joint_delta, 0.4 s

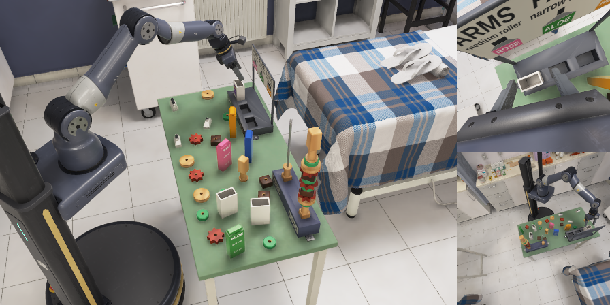R joints 12 64 45 -20 51 47, 737 -200 929, 29 -34 -90, -75 -66 0, 69. Torso joints 527. Base. Camera -528 -1029 1934, 59 42 -69, 55 -83 -4

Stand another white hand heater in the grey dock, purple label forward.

R554412615459509619511 B500500500
